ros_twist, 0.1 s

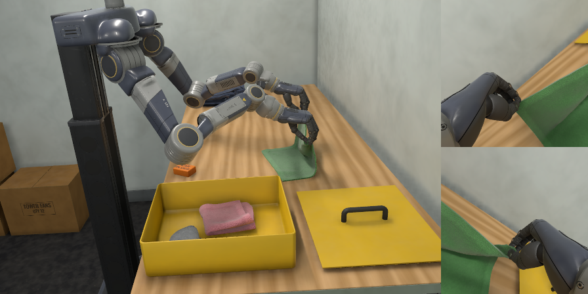R 630 -127 135, 34 -2 -94, 94 -5 34, 0, tips 16 41 123, 20 55 125, 4 53 125, -12 49 122, -28 51 110. L 646 105 154, 33 -6 -94, -93 17 -34, 0, tips 14 -47 121, 21 -54 125, 4 -52 124, -13 -50 122, -27 -52 109. Base. Camera 391 -1381 639, -4 93 -38, 100 1 -8

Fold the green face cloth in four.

right_twist: {linear: {x: -0.005, y: 0.005, z: -0.019}, angular: {x: 0.00, y: 0.00, z: 0.00}}
right_gripper: {position: 0.000}
right_thumb: {thumb_x: 0.000, thumb_y: 0.000, thumb_z: 0.000}
right_index: {index_x: 0.000, index_y: 0.000, index_z: 0.000}
right_middle: {middle_x: 0.000, middle_y: 0.000, middle_z: 0.000}
right_ring: {ring_x: 0.000, ring_y: 0.000, ring_z: 0.000}
right_little: {little_x: 0.000, little_y: 0.000, little_z: 0.000}
left_twist: {linear: {x: -0.029, y: 0.009, z: -0.017}, angular: {x: 0.00, y: -0.04, z: 0.04}}
left_gripper: {position: 0.000}
left_thumb: {thumb_x: 0.000, thumb_y: 0.000, thumb_z: 0.000}
left_index: {index_x: 0.000, index_y: 0.000, index_z: 0.000}
left_middle: {middle_x: 0.000, middle_y: 0.000, middle_z: 0.000}
left_ring: {ring_x: 0.000, ring_y: 0.000, ring_z: 0.000}
left_little: {little_x: 0.000, little_y: 0.000, little_z: 0.000}
cmd_vel: {linear: {x: 0.000, y: 0.000}, angular: {z: 0.00}}
